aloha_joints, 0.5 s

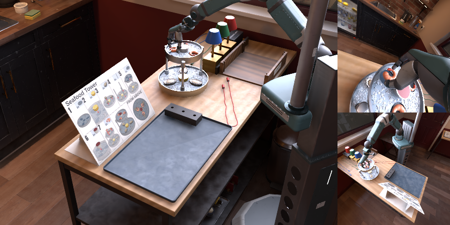R joints -29 42 84 17 15, 649 350 1077, -5 15 -99, 96 28 -1, 24, tips 15 19 124, 15 73 125, 7 44 67. Torso joints 744. Base. Camera -990 1106 2016, 73 -33 -60, -41 -91 -1
[-0.502, 0.729, 1.459, 0.297, 0.268, 0.25, 0.015, 0.019, 0.124, 0.015, 0.073, 0.125, 0.007, 0.044, 0.067, 0.744, 0.000, 0.000, 0.000]

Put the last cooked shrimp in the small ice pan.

[-0.502, 0.752, 1.470, 0.254, 0.261, 0.27, 0.015, 0.017, 0.124, 0.015, 0.075, 0.125, 0.007, 0.044, 0.068, 0.744, 0.000, 0.000, 0.000]
